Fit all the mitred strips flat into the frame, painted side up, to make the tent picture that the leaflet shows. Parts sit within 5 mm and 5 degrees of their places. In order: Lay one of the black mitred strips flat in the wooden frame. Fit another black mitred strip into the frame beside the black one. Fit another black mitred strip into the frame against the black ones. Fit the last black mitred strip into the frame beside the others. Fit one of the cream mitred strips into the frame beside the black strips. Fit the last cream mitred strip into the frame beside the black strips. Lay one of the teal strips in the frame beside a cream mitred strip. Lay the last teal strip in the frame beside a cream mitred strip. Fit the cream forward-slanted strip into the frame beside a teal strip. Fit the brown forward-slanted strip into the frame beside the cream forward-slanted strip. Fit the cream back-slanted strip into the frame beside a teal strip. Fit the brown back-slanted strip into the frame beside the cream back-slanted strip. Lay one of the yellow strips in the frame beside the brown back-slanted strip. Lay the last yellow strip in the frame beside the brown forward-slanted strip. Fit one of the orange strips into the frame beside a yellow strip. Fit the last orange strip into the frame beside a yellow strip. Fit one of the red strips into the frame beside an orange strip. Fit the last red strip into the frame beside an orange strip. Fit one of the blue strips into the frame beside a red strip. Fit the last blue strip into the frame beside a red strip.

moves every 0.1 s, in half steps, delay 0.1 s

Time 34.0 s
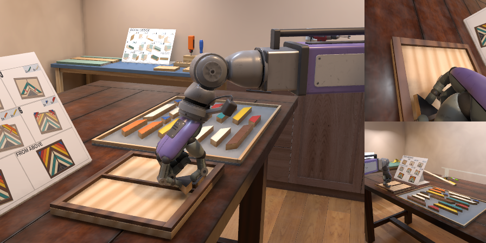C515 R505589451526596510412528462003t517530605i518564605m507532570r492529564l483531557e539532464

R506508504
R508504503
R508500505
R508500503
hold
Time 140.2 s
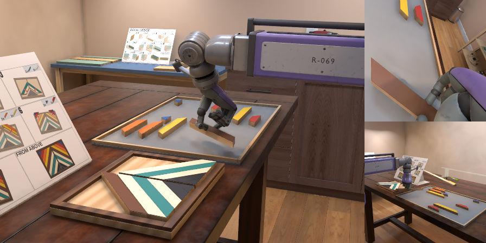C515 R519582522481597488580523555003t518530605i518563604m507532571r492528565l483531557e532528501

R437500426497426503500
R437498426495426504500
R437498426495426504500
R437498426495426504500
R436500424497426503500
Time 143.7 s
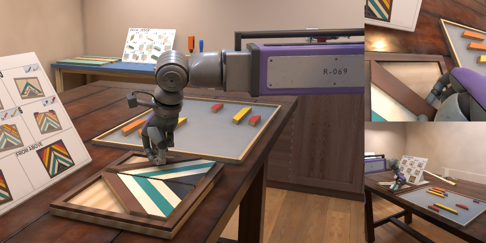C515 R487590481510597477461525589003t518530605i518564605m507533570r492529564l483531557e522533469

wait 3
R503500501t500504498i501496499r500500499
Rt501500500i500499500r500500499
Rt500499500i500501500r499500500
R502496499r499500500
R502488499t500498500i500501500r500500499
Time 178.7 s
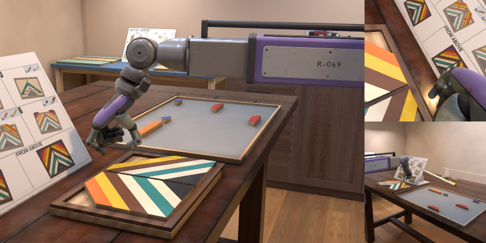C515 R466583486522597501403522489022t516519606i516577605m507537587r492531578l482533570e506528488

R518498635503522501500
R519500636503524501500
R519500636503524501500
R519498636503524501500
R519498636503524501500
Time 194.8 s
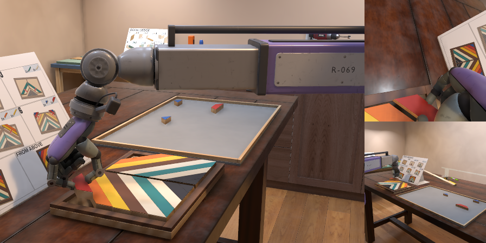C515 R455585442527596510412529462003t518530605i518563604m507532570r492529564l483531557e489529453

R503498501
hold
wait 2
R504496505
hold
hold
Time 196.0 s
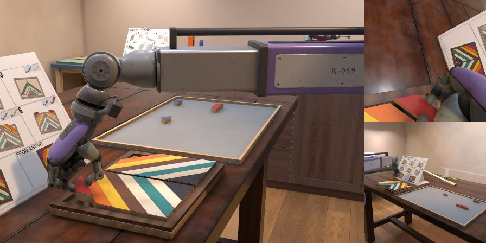C515 R455587442525596510411527462003t518530605i518563604m507532570r492529564l483531557e490530454

R506502504
R505500502
R505502502
R503506501
R503508501
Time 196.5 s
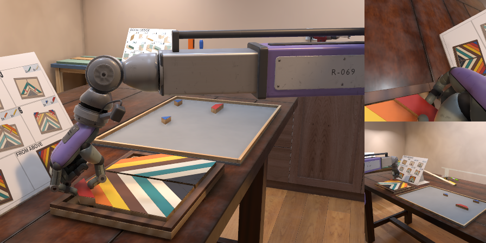C515 R456589442525596510411527462003t518531604i518565606m507532570r492529564l483531557e492532454

R503506501
R503502501
hold
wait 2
Rt500504498i501495498r500500499l500500501
R503500501t500500501i500499500r500500501l500500501
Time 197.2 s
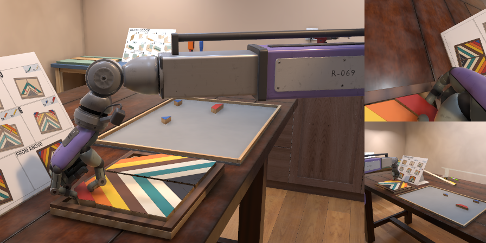C515 R456590442525596510411527462003t518531604i518565606m507532570r492529564l483531557e492533454

R503498501t500499500i500501500r499500500l501500500
R503494503r500500499l501500500
R503488503t500499499i500502500r500500499
R503480501t500498500
R501472502t500495501i499505500m500500501r500500501l500500501
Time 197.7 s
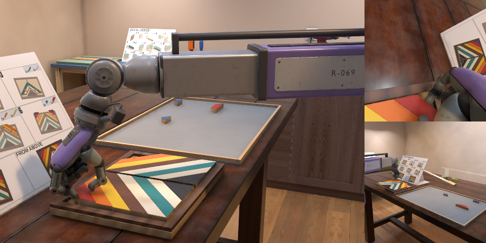C515 R456589442525596510411527462005t517530604i518566606m507532570r492529565l483531556e492533454

R501468504498502501500t499492502i499508500m500501508r500501505l499501505
R507474519t499491502i499509499m500502509r500501506l500499507
R516482537500504500500t499494501m500503510l500500509
R526488561500506500500m500503509r499502508l500500505
R533490579500510500500m500502507l500500505
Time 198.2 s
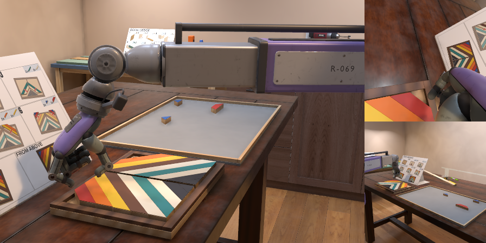C515 R457584446525596510411527464020t517520606i517576605m507534579r492529570l482531563e493528457

R540492603501512502500m500501505r499500504l500500504
R546496619501512502500r500501503l500501505
R550498629501514502500l500501502
R551498632500514500500m500501501l500501502
R551498630500514500500l500501502
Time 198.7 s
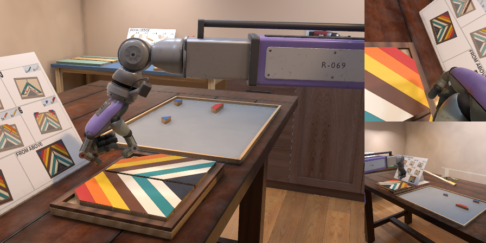C515 R466583468524597507408525471022t516519606i517577605m507536586r491531578l482531569e505527477

R553498632500514500500
R553498632503514501500l500501501
R551498632503516501500
R550498629500516500500
R551498630500514500500
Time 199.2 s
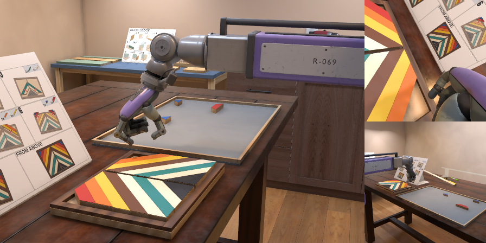C515 R480582503524597503404524485023t516519606i517577605m507536587r491532578l482532570e518527502

R551498630502514499500
R551500630503514501500
R550500629503514501500
R550498629502514499500
R551498630502514499500
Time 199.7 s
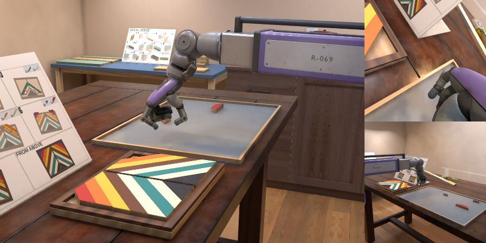C515 R493583535523597500403523497023t516519606i517577605m507536587r491532578l482532570e530528527

R551498630503514501500
R550500629503514501500
R550498629502514499500
R550498629502514499500
R551498630503516501500
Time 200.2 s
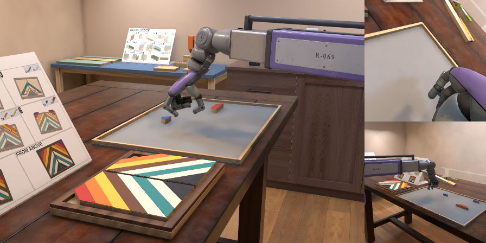C515 R506582568522597497403522509023t516519606i517577605m507536587r491532578l482532570e540528553

R553498630503516501500
R552498628501514502500
R550498629500514500500
R550500629502514499500
R550504629503514501500
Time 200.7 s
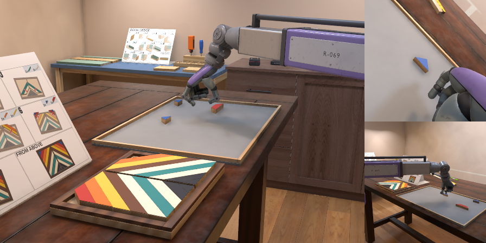C515 R519582600521598494405521521023t516519606i517577605m507536587r491532578l482532570e550528580

R549508627503514501500
R543514612503514501500
R536518593502512499500
R527520569502508499500
R519518548502506499500
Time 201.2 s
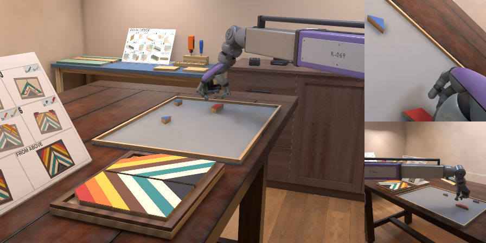C515 R530585629519598492408521532023t516519606i517577605m507536587r491532578l482532570e558530605

R510510526
hold
hold
hold
R501498497
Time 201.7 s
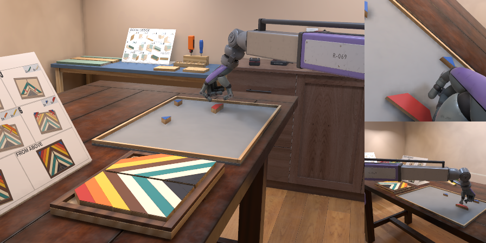C515 R533588636519598492409521535023t516519606i517577605m507536587r491532578l482532570e560532611

hold
R500498496
hold
R499498496
hold
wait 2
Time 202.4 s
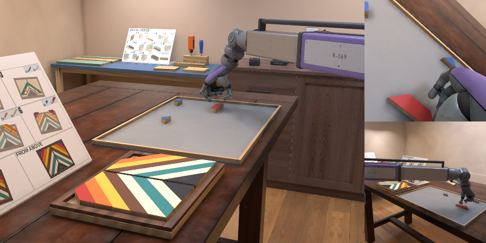C515 R533588636519598492409521535023t516519606i517577605m507536587r491532578l482532570e560532610

R500506494t500503498i500497500
R498516490t501504498i501495500
R496520491t501504498
R497520493t501505499i501495500
R498516494501500502500t500505500i500495500
R500512496t500504500i500495500
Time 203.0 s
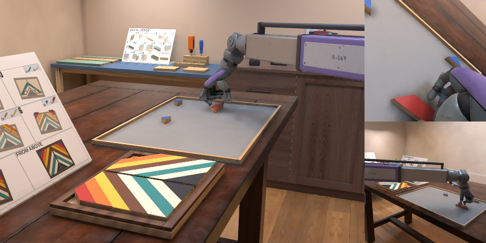C515 R532592634520598492409521535016t517524604i517572605m507536587r491532578l482532570e559536609

Ri500495500
R502500499t500502500i500495500
Rt500502500i500495499
Rt500503500i501495499
Rt500500499i500499499
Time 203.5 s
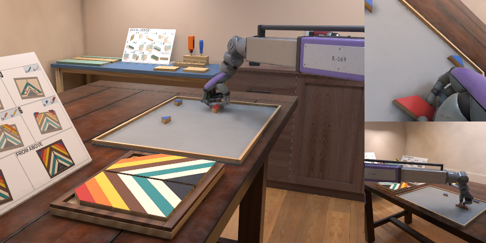C515 R532594634519598493408520535007t517528604i518565605m507536587r491532578l482532570e560537608

R502496499t501503498i501496498m500499498r500499497l501500499
R502490499t501506497i501494497m500498496r500499496l501499496
R499480498t501508497i502493497m500498496l502499496
R499472498t500508496i501491496m500498496r500499496l502499496
R499468496t500509496m500498496r500499496l502500496
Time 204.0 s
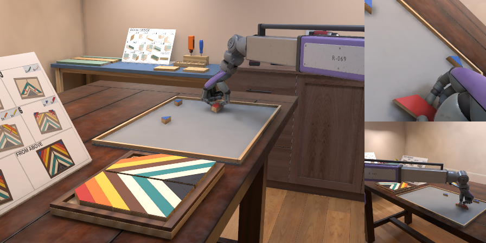C515 R532592634519598493408520535005t518529605i518563604m507535584r492531575l482532567e560536608

R495466482500502500500m500498496r500499496l501499496
R488466464499506498500m500499496r500499496l501499496
R479470441499510498500m500499496r500499496l500499496
R470478424499512498500t500509494m500499496r500499496
R462488401499516498500m500499496r500499496l500500497
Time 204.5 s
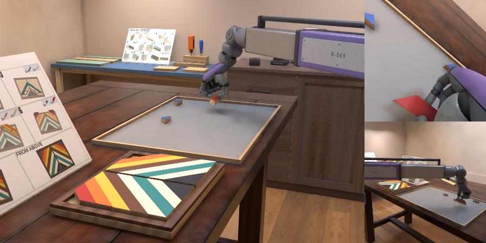C515 R530585629519598492410521537003t518529606i518563604m507533579r492530571l484530562e557529602

R455492384499520498500i501492497m500499496r500499496
R451494375497520499500
R451496375497520499500m500500497r500500496l500501499
R450498378497520499500
R450498376497522499500
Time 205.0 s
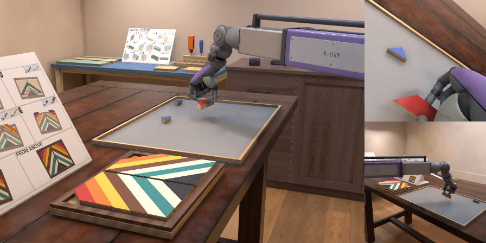C515 R519582603519597488416522550003t518530605i518563605m507531573r492528567l483530558e548528574

R452498377497520499500m500501498r500501498l501500500
R454500376497520499500
R452500377497520499500
R451498375497522499500
R451498375497520499500
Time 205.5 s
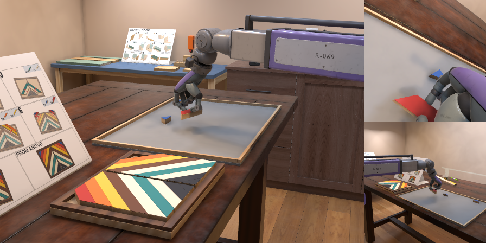C515 R507583572518597484427524564003t518530605i518563605m507533570r492529564l483531556e538527545

R452498377497520499500
R452498377497520499500
R452498377497520499500
R453500379496520500500
R453500379496520500500
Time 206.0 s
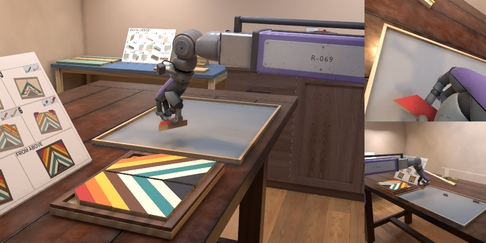C515 R492582538515597480442526577003t518530605i518563605m507533570r492529564l483531556e526527517

R453500379496522501500
R453502379498520501500
R460506391497518499500
R466510412497514499500
R475510435496512500500
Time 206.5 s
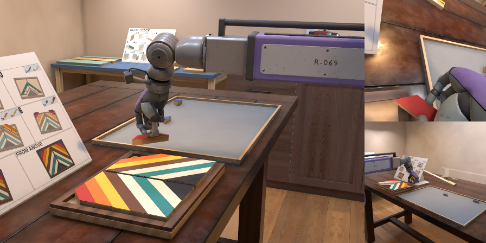C515 R480583507512596476456527586003t518530605i518563605m507533570r492529564l483531556e514528492

R482508453496508501500
R492504475498504501500t500509493i501493497
hold
hold
hold
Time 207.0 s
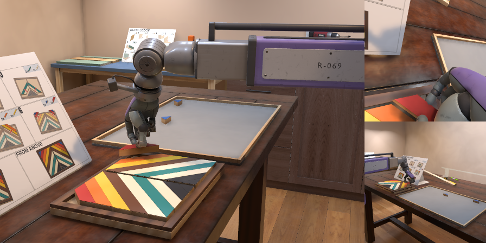C515 R476585497510596474462528588003t518530605i518563605m507533570r492529564l483531556e510529483

hold
hold
R501498504
R502498506
hold
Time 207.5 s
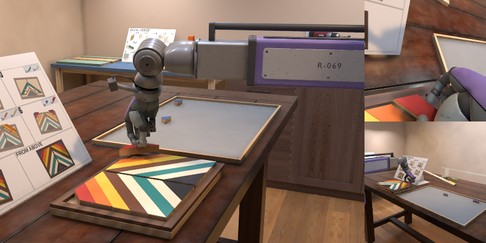C515 R476585497510596474462528588003t518530605i518564605m507533570r492529564l483531556e510529484

hold
hold
R504506499503500503500
R503512497508500503500
R505514496
R503508497
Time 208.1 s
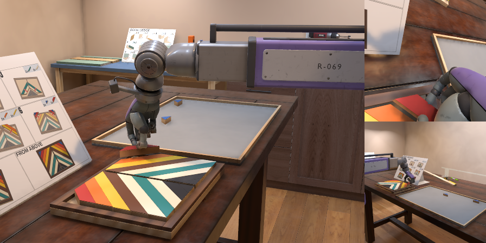C515 R476587497509597476462526589003t518530605i518564605m507533570r492529564l483531556e511531483

R504504499501502502500
R504502499
R504504499
R502506499
R503506501
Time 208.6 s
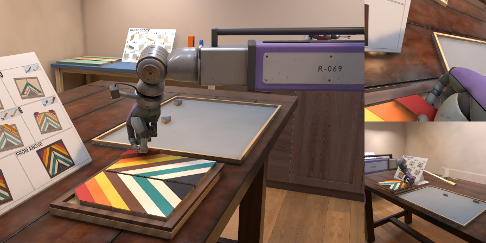C515 R476589496508597477462524589003t518530605i518564605m507533570r492529564l483531556e511532481

R503506501
hold
R501502502
hold
hold
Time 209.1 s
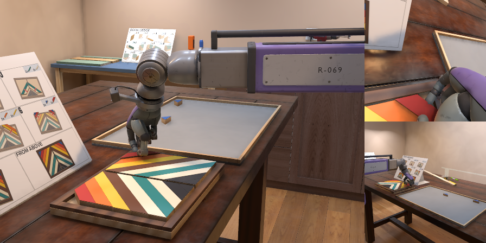C515 R476590496508597477462524589003t517530605i518564605m507533570r492529564l483531556e511534481

hold
Rt500505497i501496499r500500499
Rt499500500i500501500r500500501
Rt500499500r499500500
R503494501r500500499
R503484501t501498500i500501500r500500499
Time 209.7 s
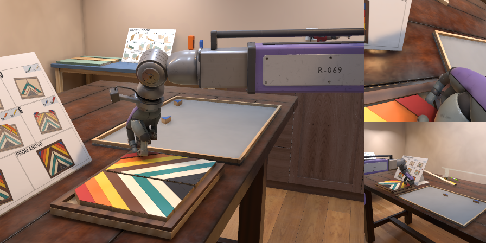C515 R476590496508597477462524589004t517530605i518565606m507533570r492529565l483531556e511534481

R503476501t500498500
R503468501t500495500i499505500m500500501r500500501l500500501
R503464501t499493501i499508500m500501508r500500503l500500506
R501462502t499493501i499508500m500502509r500499506l500499507
R501468502m500502509r499501509l499501507
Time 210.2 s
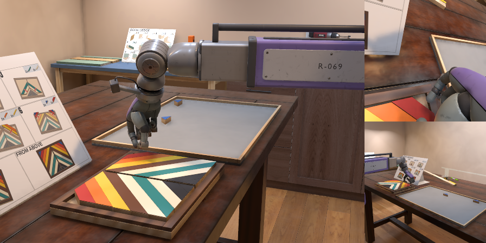C515 R476585496508597478462524589009t517526605i517568605m507533570r492529565l483531557e511529481

R501478502t500498500m499503508l500501505
Rm499502507r499502505l500501503
Rm499501506r500502504l500501506
hold
Rr500501502l500501505
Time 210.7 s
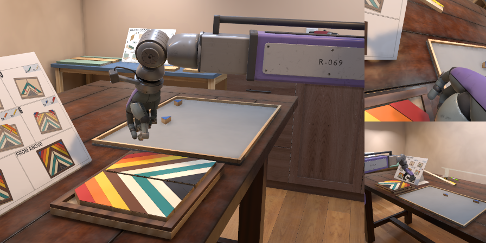C515 R476580496508597477462524589020t517520605i517575605m506536585r492530576l483531566e511525481

Rt500500501i500501502m500501502l500501502
Rt500496505i500508508m500506509
Rt502486513i501518513m499525529
Rt499476515i504525511m499545534
Rt496475511i506520506m501556526l500500501
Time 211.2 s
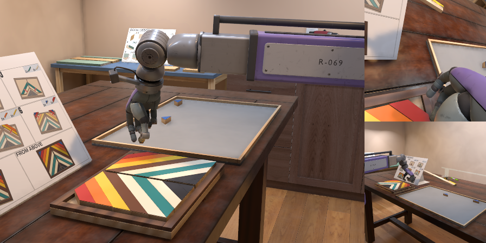C515 R476580496508597477462524589032t517516611i517583613m506542597r492532578l482532570e511525481

Rt498483504m502546510
Rt499492501i504504500m501528502
Rt501497500m500513499
Rt500498500
R504498509500496500500t499505500i500497501m500495500
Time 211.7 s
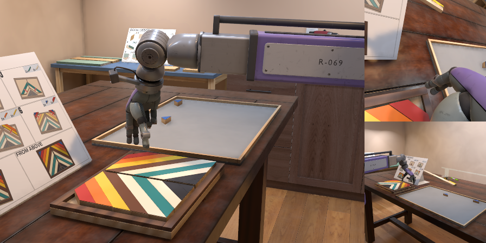C515 R476580496508597477462524589093t516491622i524604619m506603623r492532578l482532570e511525481

R505496524503492501500t499508500i500494502m500490500
R508494544503488501500t500511500i500491503m500488500
R511494562505484502500t500511500i500490503m500489500
R513494583506478504500t500511500i500489502m500489500
R514496602508472505500t500511500i500489501m500489500
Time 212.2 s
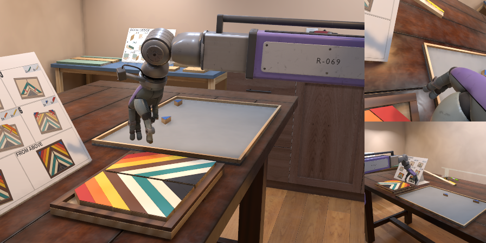C515 R477579504509598480455522587078t515501622i524595622m506593623r492532578l482532570e513525487

R516498614508468505500t500509500i500489501m500489500
R518498618508466505500t500507500i500494500m500495500
R519498619509466507500t500505500i500494500m500496500
R519498619509468507500t500504500
R520500619507468508500t500497500i500499500m500497500
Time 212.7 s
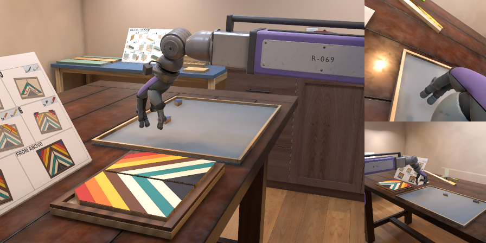C515 R481579532509599489432514572051t515514622i524581623m506580623r492532578l482532570e521526510

R520500617507468508500t500503499i500496500m500495499r500499497l501500498
R520498619508466510500t500499500i500499500m501500500r500500499l500500501
R519498619508466510500m500501500l500500501
R517498611505470509500t500501500
R516498597505474509500t500501500
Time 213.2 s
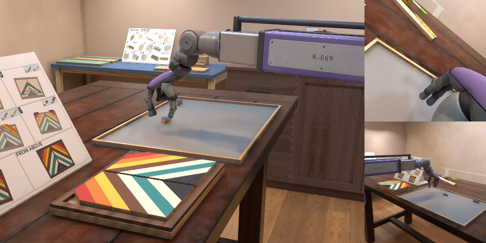C515 R486579561504600497414505550047t515515622i524578623m506577623r492531578l482532570e530528537

R514498574505480507500m500501500
R510498554502484506500
R507498534501490504500
R504498516
hold
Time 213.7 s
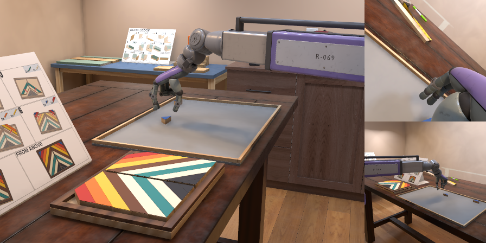C515 R488579580499600500406499535047t515516622i524578623m506579623r492532578l482532570e534529556

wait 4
R501500497
hold
hold
hold
B501496500
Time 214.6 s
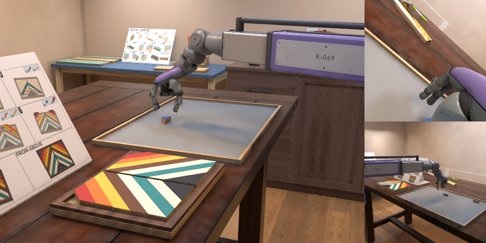C515 R488579580499600500406499535047t515516622i524578623m506579623r492532578l482532570e534529556

B504483500
B508468500
B510459500
B510460500
B507470500
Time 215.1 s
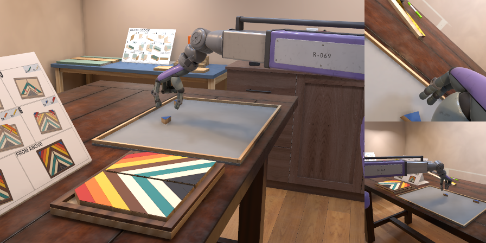C515 R489579592499600500406499535047t515516622i524578623m506579623r492532578l482532570e535529568

B503486500
hold
hold
hold
hold
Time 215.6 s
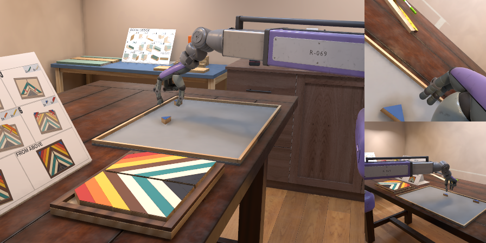C515 R490579599499600500406499535047t515516622i524578623m506579623r492532578l482532570e536529575

R497512486t500503500i500496500m500497500
R492524473t500504500i500495500m500495500
R489534466i500495500
R491534471t500504500i500495500m500495500
R495532481t499504500i500495500m500495500
